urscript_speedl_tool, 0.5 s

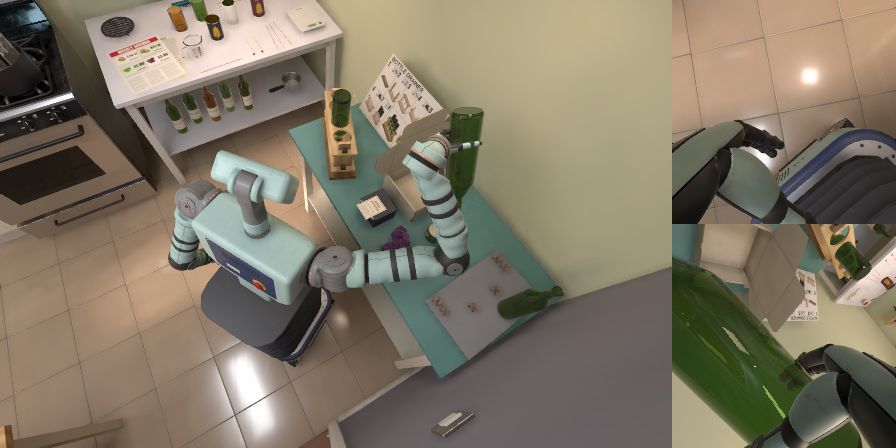R 354 625 547, 95 3 32, -28 54 80, 69, tips 13 -5 105, 18 76 105, 4 76 105. L -409 1568 501, 74 62 -27, 53 -78 -33, 81, tips 13 10 103, 18 -89 104, 3 -90 105. Base. Camera 2036, 4 90 43, 100 -4 0

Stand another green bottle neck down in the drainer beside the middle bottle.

speedl(in_tool([-0.111, 0.118, -0.053, -0.22, -0.07, 0.76]), a=5) # right
rq_move(86) # right
set_thumb([-0.003, 0.000, 0.000]) # right
set_index([0.000, 0.000, 0.000]) # right
set_middle([0.000, 0.000, 0.000]) # right
speedl(in_tool([0.001, -0.001, 0.000, 0.00, 0.00, 0.00]), a=5) # left
rq_move(0) # left
set_thumb([0.000, 0.000, 0.000]) # left
set_index([0.000, 0.000, 0.000]) # left
set_middle([0.000, 0.000, 0.000]) # left
set_base([0.000, 0.000, 0.000])
